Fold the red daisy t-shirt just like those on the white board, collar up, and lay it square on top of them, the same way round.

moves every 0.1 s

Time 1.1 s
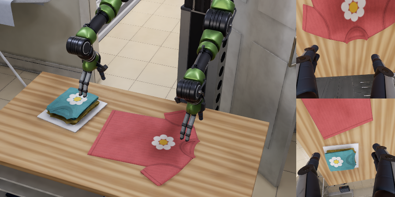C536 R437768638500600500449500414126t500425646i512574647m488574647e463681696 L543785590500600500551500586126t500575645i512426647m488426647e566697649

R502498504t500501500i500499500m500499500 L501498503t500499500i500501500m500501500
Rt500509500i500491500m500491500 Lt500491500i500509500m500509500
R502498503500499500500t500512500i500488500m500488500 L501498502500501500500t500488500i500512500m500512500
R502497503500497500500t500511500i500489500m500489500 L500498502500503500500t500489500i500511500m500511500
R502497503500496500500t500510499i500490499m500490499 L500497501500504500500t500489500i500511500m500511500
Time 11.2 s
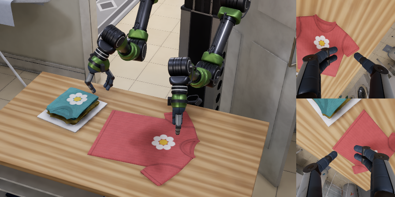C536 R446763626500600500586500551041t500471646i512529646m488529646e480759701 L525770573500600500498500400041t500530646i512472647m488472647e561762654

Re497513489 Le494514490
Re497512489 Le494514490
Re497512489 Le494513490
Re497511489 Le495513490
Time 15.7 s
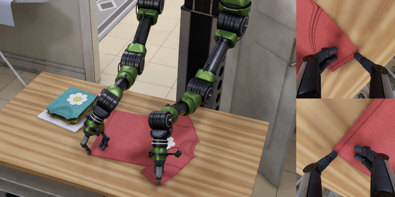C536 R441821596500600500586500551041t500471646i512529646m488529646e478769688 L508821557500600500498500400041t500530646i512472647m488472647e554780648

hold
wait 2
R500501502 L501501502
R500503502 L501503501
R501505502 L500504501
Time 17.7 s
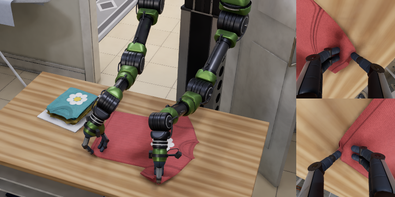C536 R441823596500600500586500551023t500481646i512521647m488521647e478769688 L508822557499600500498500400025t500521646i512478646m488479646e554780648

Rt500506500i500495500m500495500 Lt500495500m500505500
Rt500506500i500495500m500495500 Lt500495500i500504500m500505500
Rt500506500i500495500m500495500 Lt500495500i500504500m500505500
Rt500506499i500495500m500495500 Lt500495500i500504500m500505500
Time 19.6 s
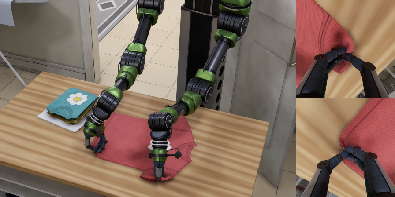C536 R441823595500600500586500551000t500498645i512508646m488511647e478769688 L508822557499600500498500400000t500504645i512492647m488492647e553780648

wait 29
R500501502 L501500501
R500499503 L501498502
R500497503 L501492502
R500494504 L502486503
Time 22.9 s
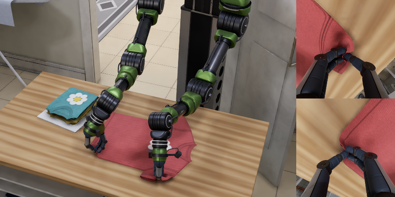C536 R441822596500600500586500551000t500498645i512508646m488510647e478770689 L508821557500600500498500400000t500504645i512492647m488492647e554780648

R501490504 L502480504
R501488504 L502477504
R501487504 L501476504
R501487503 L501476504
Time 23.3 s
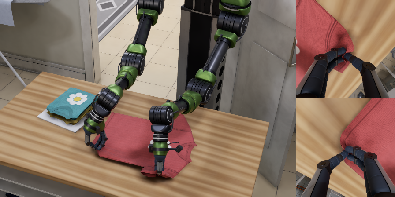C536 R441819596500600500586500551000t500498645i512508646m488510647e478771689 L509814558499600500498500400000t500504645i512492647m488492647e553780648

R500488503 L501476504
R500488503 L501477504
R500488504 L501477504
R501489504 L501479504
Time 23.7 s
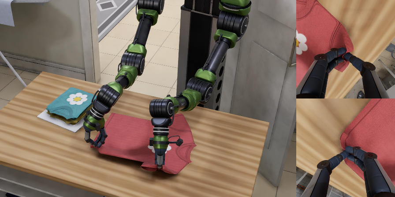C536 R441815597500600500586500551000t500499645i512508646m488510647e478771689 L509807559499600500498500400000t500504645i512492647m488492647e553779647

R501491504t500530478 L501483503
L501488502
R500496502
hold
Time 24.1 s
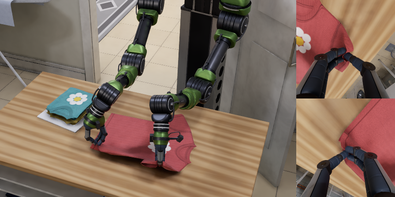C536 R441813597500600500586500551000t500499645i512508646m488510647e478771689 L509803559500600500498500400000t500504645i512492647m488492647e552778646

hold
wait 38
R500498501 L500496502
R501496501 L500494502
R501492501 L500489502
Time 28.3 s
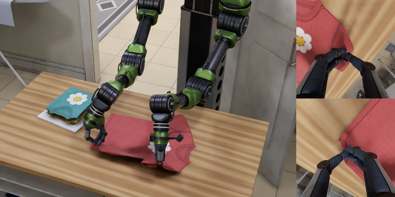C536 R441813597500600500586500551000t500499645i512508646m488510647e478771689 L509803559500600500498500400000t500504645i512492647m488493646e552777646

R501489502 L501485503
R501485502 L501479504
R502482501 L501475505
R502479501 L501471505
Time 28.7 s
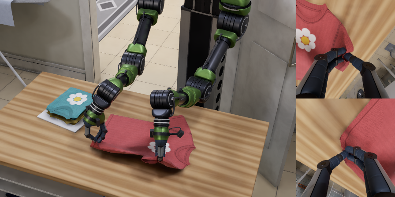C536 R442810597500600500586500551000t500499645i512508646m488510647e478770689 L509798560500600500498500400000t500504645i512492647m488493646e552776646

R502478501 L501470505
R502478501 L502470505
R502479501 L501470505
R502479501 L501469505
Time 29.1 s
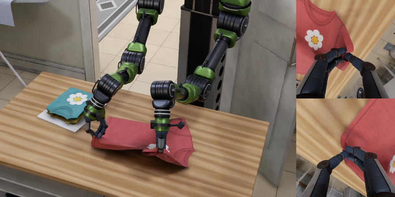C536 R442802597500600500586500551000t500499645i512508646m488510647e478767688 L510788561500600500498500400000t500504645i512492647m488493646e551773644

R502478501 L501469505
R502478501 L502470505
R502478501 L502470505
R502478501 L501470505
